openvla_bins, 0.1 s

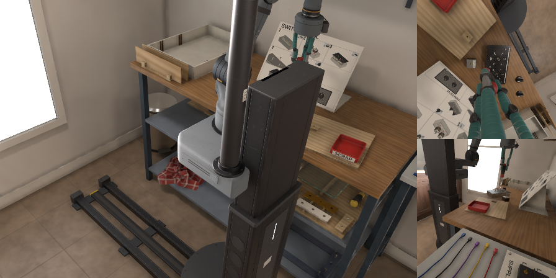R 356 -285 1466, -4 80 60, -58 47 -66, 31. Base. Camera 1745, 5 -80 -60

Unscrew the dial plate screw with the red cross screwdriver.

124 125 131 126 159 151 2 128 128 128
